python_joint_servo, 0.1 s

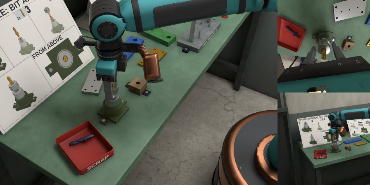R joints 22 9 90 0 81 -165, 699 -259 106, 1 0 -100, -61 -79 0, 53. Camera 968 392 779, -34 -62 -70, -88 48 0
arm.servo_j([0.387, 0.153, 1.568, 0.004, 1.412, -2.871])
arm.gripper.move(0.053)

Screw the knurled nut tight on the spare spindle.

arm.servo_j([0.386, 0.153, 1.569, 0.001, 1.413, -2.931])
